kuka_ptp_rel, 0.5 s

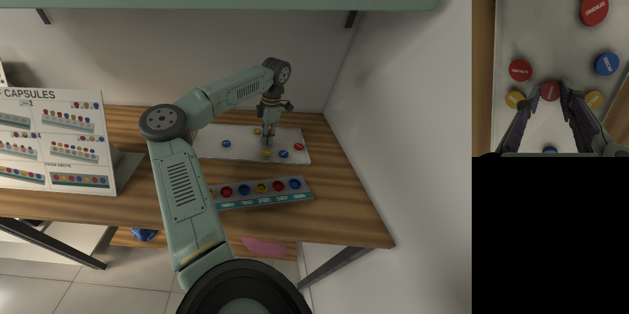R joints -38 104 85 84 76 96 29, 788 -53 828, 0 0 -100, -97 -24 0, 35. Torso joints 514. Base. Head 6 45. Camera 237 9 1247, 71 8 -70, 11 -99 0

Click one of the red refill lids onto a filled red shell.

PTP_REL {A1 -7.56, A2 3.82, A3 -5.72, A4 6.59, A5 -4.78, A6 3.63, A7 -1.05}
GRIP(1.2)
